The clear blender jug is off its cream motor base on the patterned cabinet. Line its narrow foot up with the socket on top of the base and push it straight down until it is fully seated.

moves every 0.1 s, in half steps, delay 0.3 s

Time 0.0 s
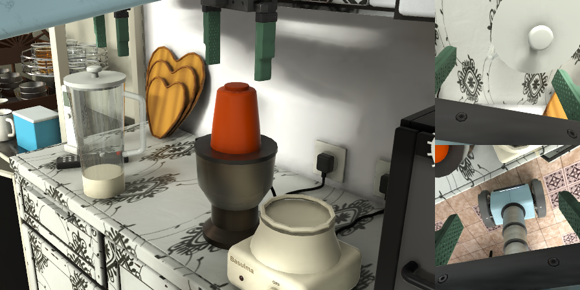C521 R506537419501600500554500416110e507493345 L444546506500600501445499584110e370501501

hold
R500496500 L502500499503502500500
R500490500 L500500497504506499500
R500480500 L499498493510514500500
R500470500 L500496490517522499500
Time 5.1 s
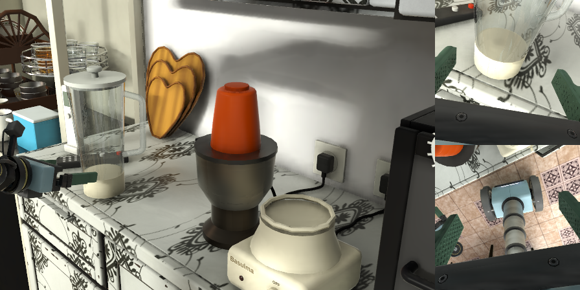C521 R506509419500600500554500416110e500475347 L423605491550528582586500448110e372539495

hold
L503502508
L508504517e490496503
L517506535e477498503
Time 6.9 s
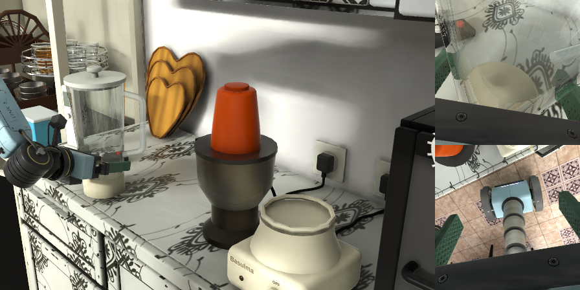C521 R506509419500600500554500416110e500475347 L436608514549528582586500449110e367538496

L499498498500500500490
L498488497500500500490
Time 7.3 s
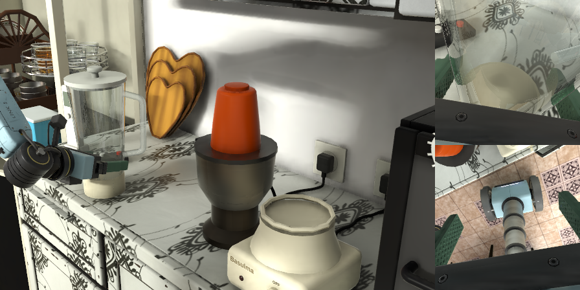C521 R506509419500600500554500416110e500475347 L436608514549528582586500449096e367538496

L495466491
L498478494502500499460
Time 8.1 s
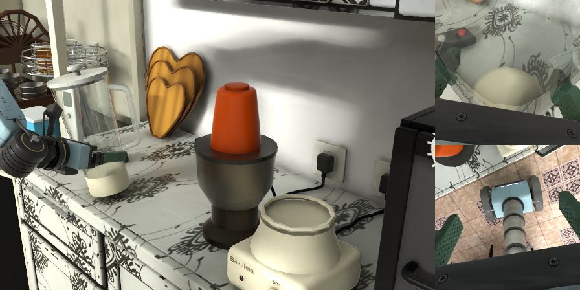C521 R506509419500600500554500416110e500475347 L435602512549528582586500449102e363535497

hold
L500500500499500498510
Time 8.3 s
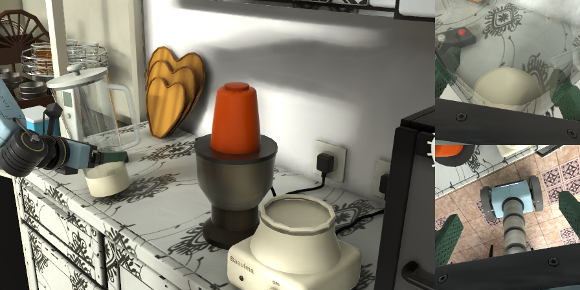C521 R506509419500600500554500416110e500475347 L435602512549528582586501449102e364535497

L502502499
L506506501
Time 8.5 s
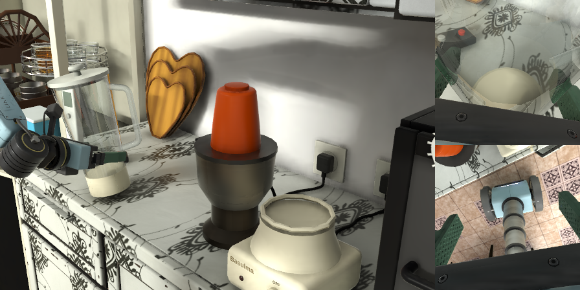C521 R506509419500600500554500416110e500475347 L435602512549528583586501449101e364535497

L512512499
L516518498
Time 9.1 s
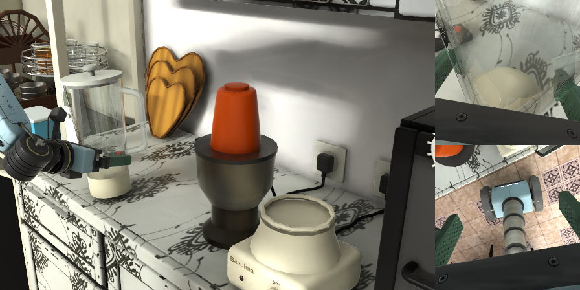C521 R506509419500600500554500416110e500475347 L438606512549528582586500449110e367538496

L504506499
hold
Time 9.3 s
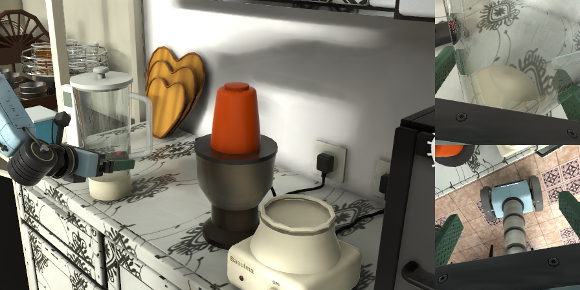C521 R506509419500600500554500416110e500475347 L440607512549528582586500449110e369539495

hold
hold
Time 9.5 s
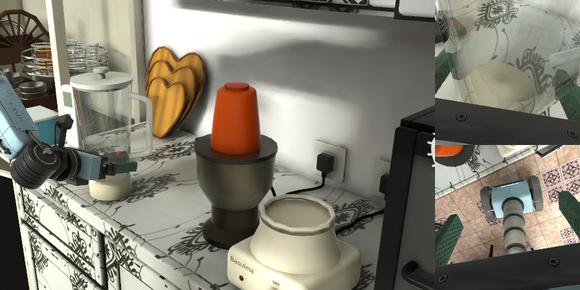C521 R506509419500600500554500416110e500475347 L441608511549528582586500449110e370540495

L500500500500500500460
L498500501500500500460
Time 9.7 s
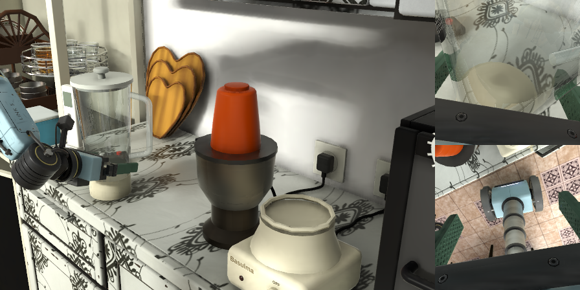C521 R506509419500600500554500416110e500475347 L441608511549528582586500449110e370540495

L500500500500500500460
L500500500500500500490
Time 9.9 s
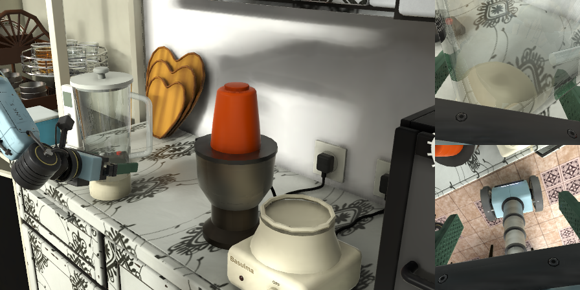C521 R506509419500600500554500416110e500475347 L441608511549528582586500449096e370540495

L500500500500500500490
L500500500500500500490
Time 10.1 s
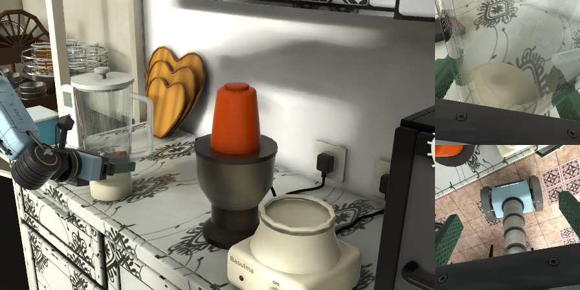C521 R506509419500600500554500416110e500475347 L441608511549528582586500449096e370540495

L499494498
L496486495e501488504
L498474494
L497464492502500499500
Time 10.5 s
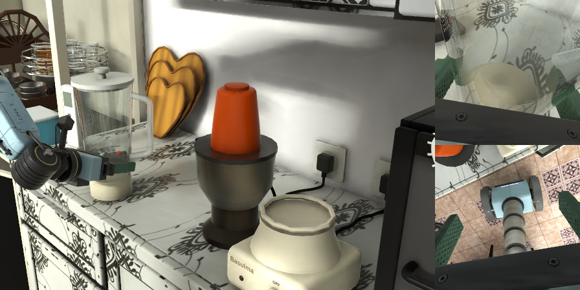C521 R506509419500600500554500416110e500475347 L440608511549528582586500449096e370540495

L495468494
L498480497
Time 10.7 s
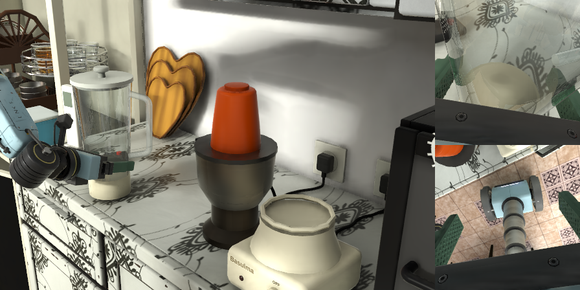C521 R506509419500600500554500416110e500475347 L440605510549529582586500449096e370538496

hold
hold
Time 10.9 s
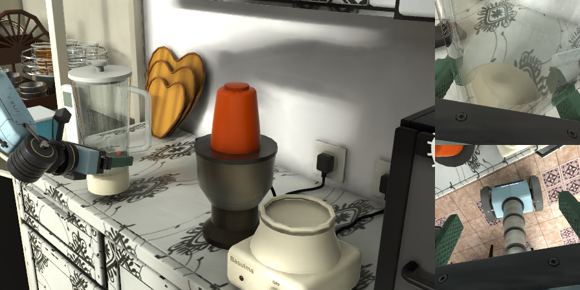C521 R506509419500600500554500416110e500475347 L439603510549528582586500449096e368536496

L504496489502504499500
L509492475500506500500
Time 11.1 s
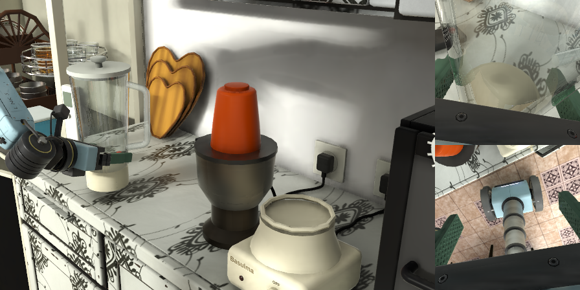C521 R506509419500600500554500416110e500475347 L439602510549528582586500449096e368536497

L517488457500512500500
L528482438500516500500
L537478418502520499500
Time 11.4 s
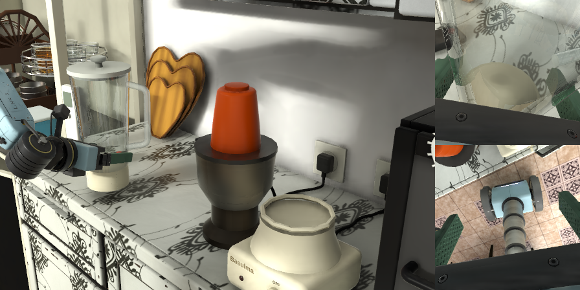C521 R506509419500600500554500416110e500475347 L440601507551528581585500447096e368536497

L543474406500522497500e538510493
L545474402499522498500e547510492
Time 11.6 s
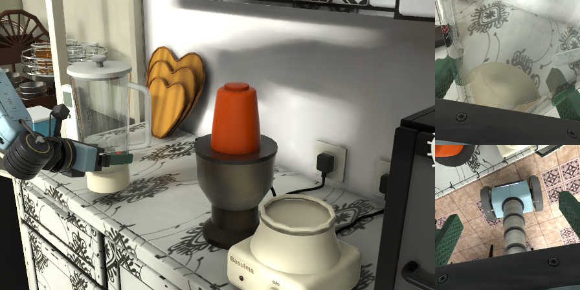C521 R506509419500600500554500416110e500475347 L442600503555528579582500443096e369537496

R500500500 L545474402500522500500e551512488
L546474403500520500500
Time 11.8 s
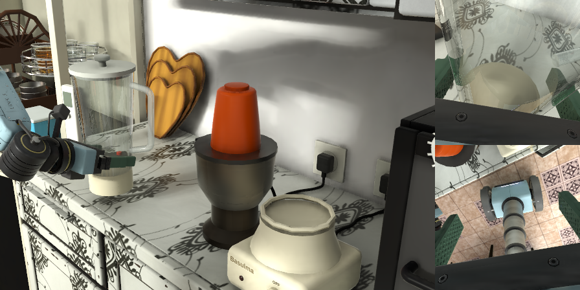C521 R506509419500600500554500416110e500475347 L446598494560527575578500437096e373538495

L549472404500520500500
L549470404500518500500
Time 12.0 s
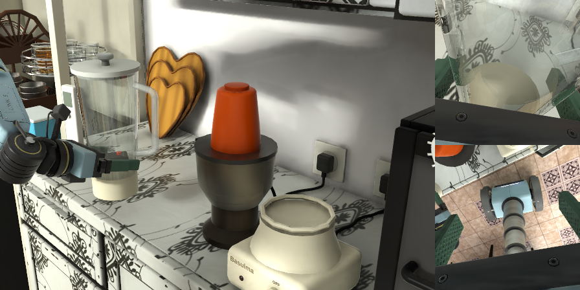C521 R506509419500600500554500416110e500475347 L453595481568528568571500430096e379539494

L550468405500516497500e568514473
L553468408500516497500e571510468
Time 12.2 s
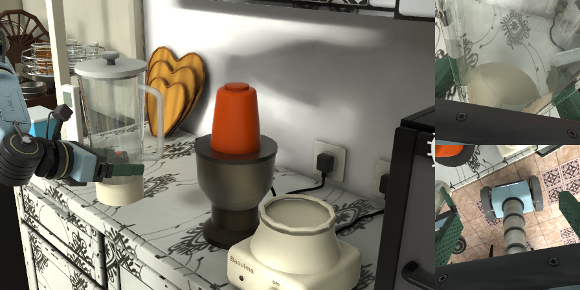C521 R506509419500600500554500416110e500475347 L457593473571528565567500426096e385541492

L555466411500516500500e570506466
L559464413500516500500e567504463
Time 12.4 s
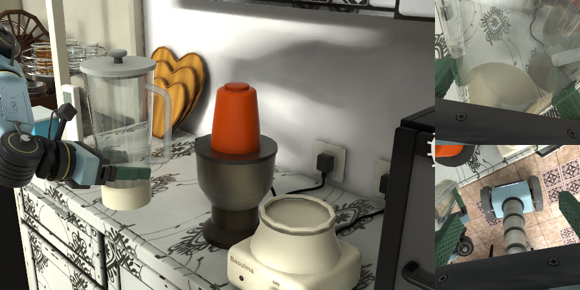C521 R506509419500600500554500416110e500475347 L462590463575528560562501422096e392543489

L562462417499514498500e566502458
L567460423499512498500e565496457
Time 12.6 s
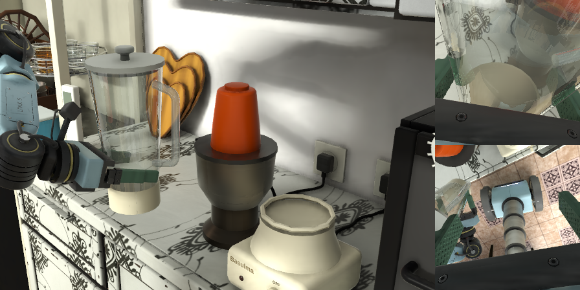C521 R506509419500600500554500416110e500475347 L470586451579528554557501418096e400544486

L572460429499512498500e564490455
L579462436500510497500
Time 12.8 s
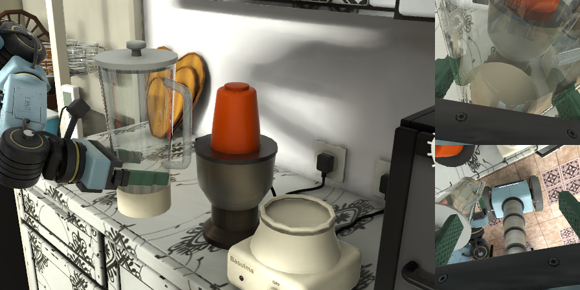C521 R506509419500600500554500416110e499475347 L475583444581528551553501415096e407544481

L583464443502508499500
L588466454500508500500
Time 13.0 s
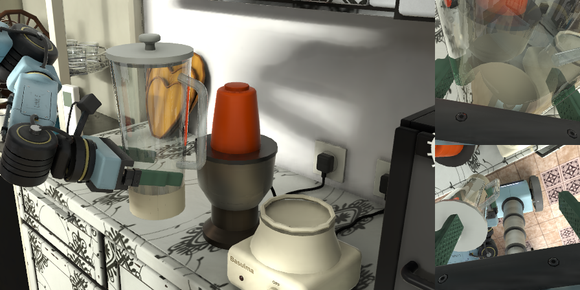C521 R506509419500600500554500416110e499475347 L484578434584528547549500413096e414543476

L594470465499506498500
L601476477499504498500
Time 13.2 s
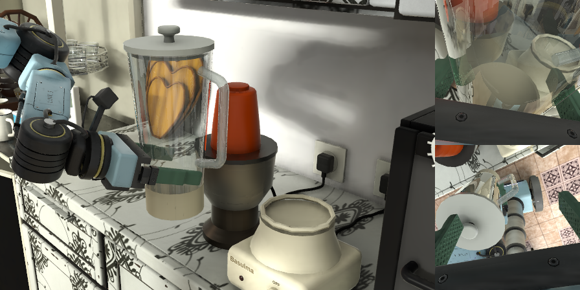C521 R506509419500600500554500416110e499475347 L491575429585528545547500412096e420542471

L603484486
L599492497500502497500
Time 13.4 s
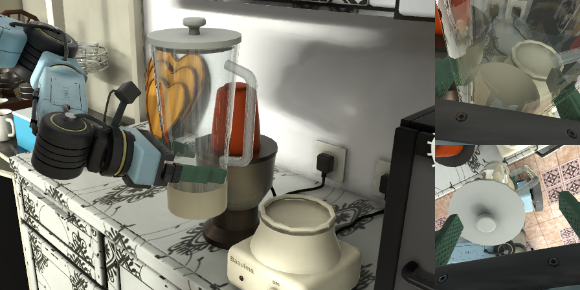C521 R506509419500600500554500416110e500475347 L501572425586528543545500411096e425540467

L591498506
L574502511
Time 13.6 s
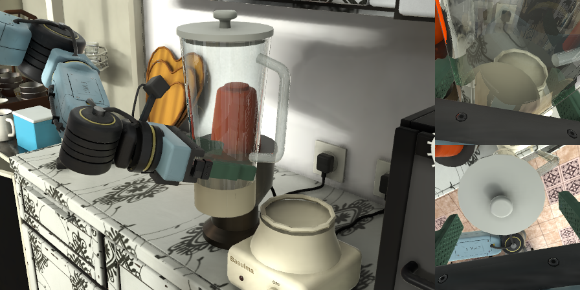C521 R506509419500600500554500416110e499475347 L515570422586529542544500410096e430539462

L556504510
L537504509
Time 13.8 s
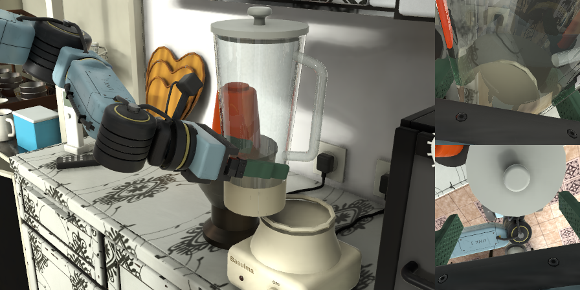C521 R506509419500600500554500416110e500475347 L522570423587528542543500410096e433538458

L521502507
L509500505
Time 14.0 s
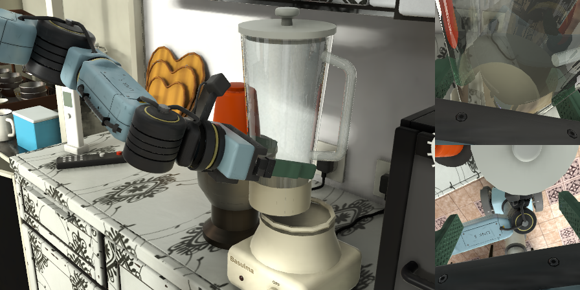C521 R506509419500600500554500416110e499475347 L530570424587528542543500410096e435537454

hold
hold
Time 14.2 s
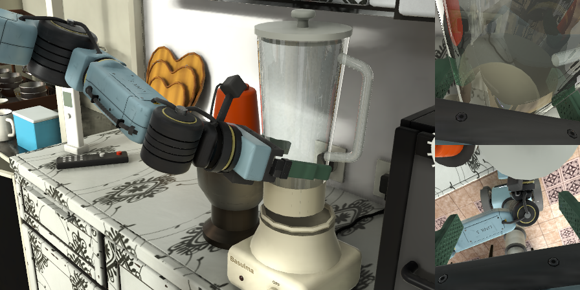C521 R506509419500600500554500416110e499475347 L534571424587528542543500410096e435537453

hold
L498502504500498500500
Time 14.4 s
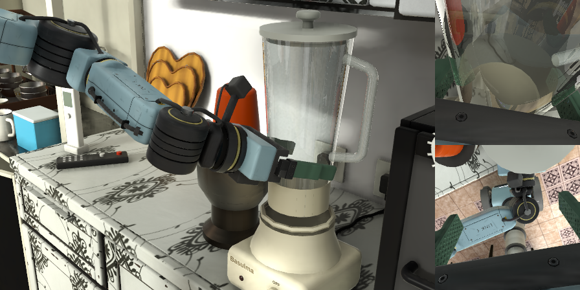C521 R506509419500600500554500416110e500475347 L534571425587528541543500410096e435537453

L498504504
L498508501
L498508501
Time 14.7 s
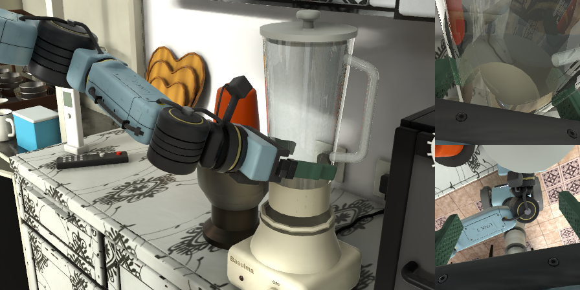C521 R506509419500600500554500416110e500475347 L534571425587528542543500410096e435537453

L498514501
L498516501
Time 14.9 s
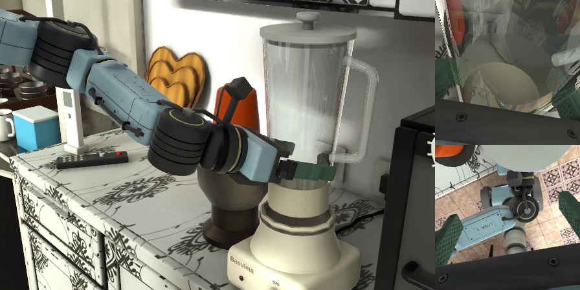C521 R506509419500600500554500416110e500475347 L534572425586528542544500410096e435538453

L499520498e501504494
L499520498
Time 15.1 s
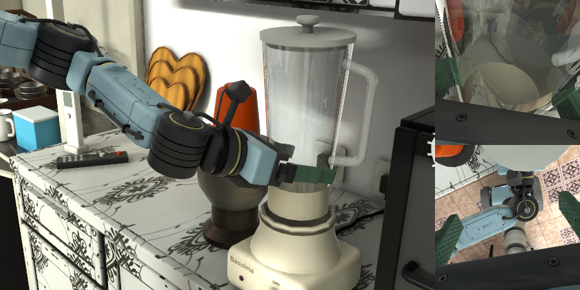C521 R506509419500600500554500416110e500475347 L534573425586528542544500410096e435539452

L499530498
L500538500
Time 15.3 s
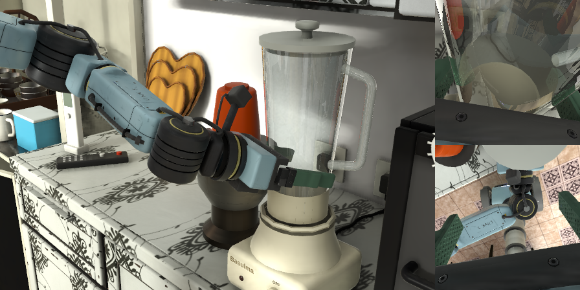C521 R506509419500600500554500416110e500475347 L534575425586527542544500410096e435539452

L498538501
hold
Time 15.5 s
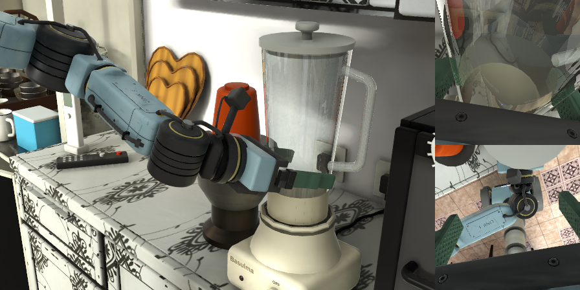C521 R505509419501600500554500416110e500475347 L534575425587526543544501410096e435539451

hold
hold
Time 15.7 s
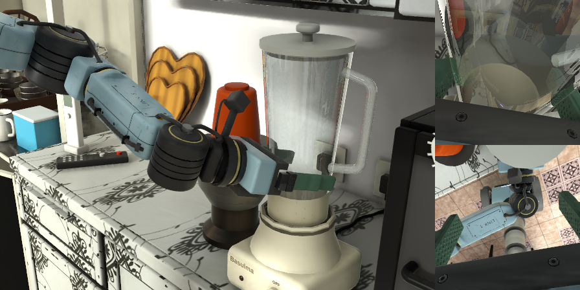C521 R505509419501600500554500416110e500475347 L534575425587525543544500410096e435540451

L497536502
L497542502
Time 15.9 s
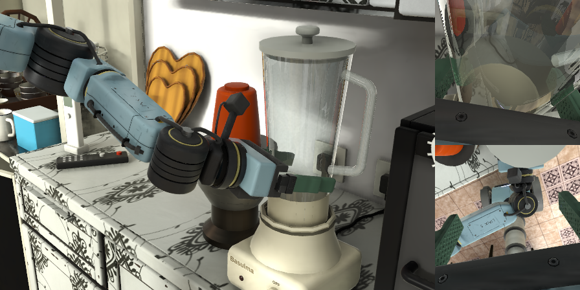C521 R505509419501600500554500416110e500475347 L534576425587525543544500410096e435540451

L497546502
L497546502
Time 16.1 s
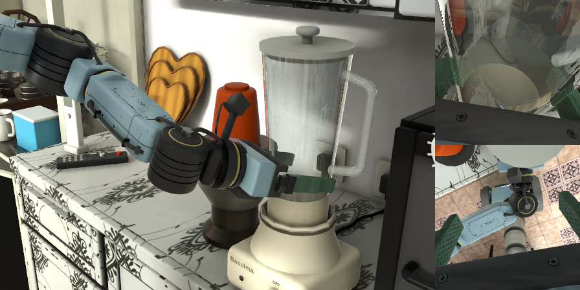C521 R505509419501600500554500416110e500475347 L534576425587525542544500410096e435540451

L496546501
hold
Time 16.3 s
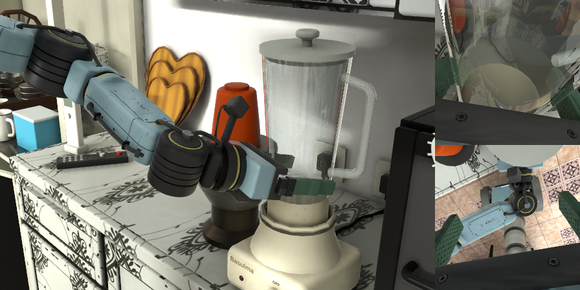C521 R505509419501600500554500416110e500475347 L535577425587524542544499410096e435541450

hold
L496528501
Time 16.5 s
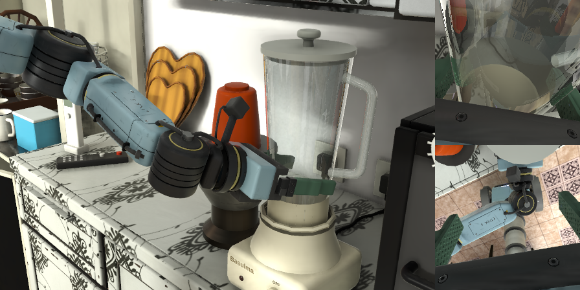C521 R505509419501600500554500416110e500475347 L535577425587524542544499410096e435541450

L496514501497502510514
L496510501
hold
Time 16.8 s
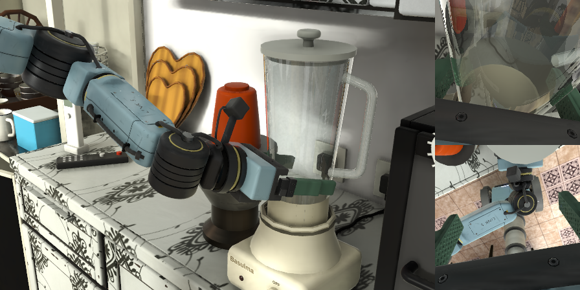C521 R505509419501600500554500416110e500475347 L535577425587524543544499410096e435541450

hold
L497500500
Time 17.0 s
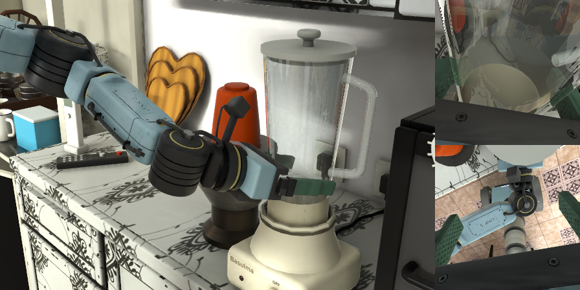C521 R506509419500600500554500416110e499475347 L534578425587527542544500410104e435541451

L488500494
L473498488
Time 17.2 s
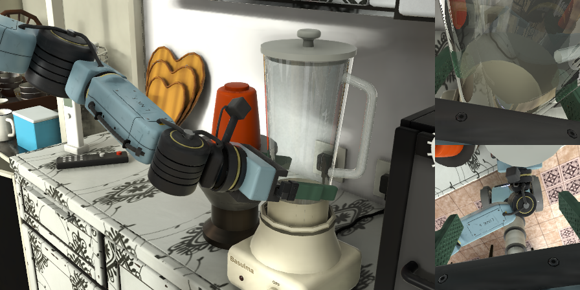C521 R506509419500600500554500416110e499475347 L534578425587527542543500410110e435541451

L446496473
L425492465
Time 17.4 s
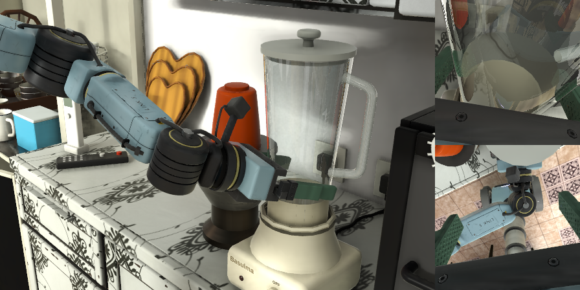C521 R506509419500600500554500416110e499475347 L534578425587528542543500410110e434541452

L415492459
L418494463e492508509
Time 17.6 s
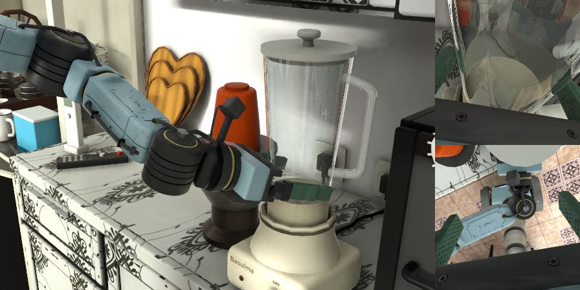C521 R506509419500600500554500416110e499475347 L530578423587528542543500410110e433541453

L437496471
L461496482
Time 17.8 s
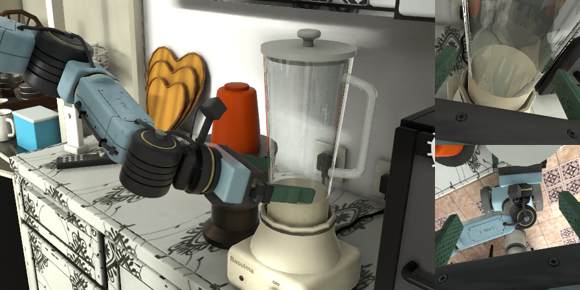C521 R506509419500600500554500416110e499475347 L519576418587528541543500410110e432543456

L483498491
L495500496
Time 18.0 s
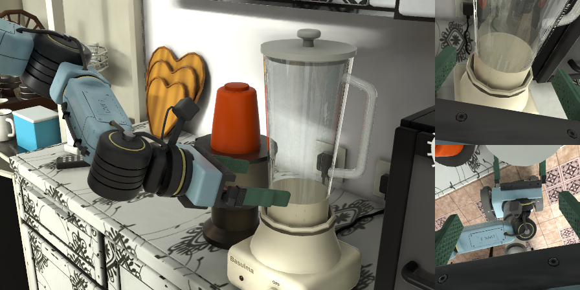C521 R506509419500600500554500416110e499475347 L512576414587527541543500410110e431543456

hold
hold
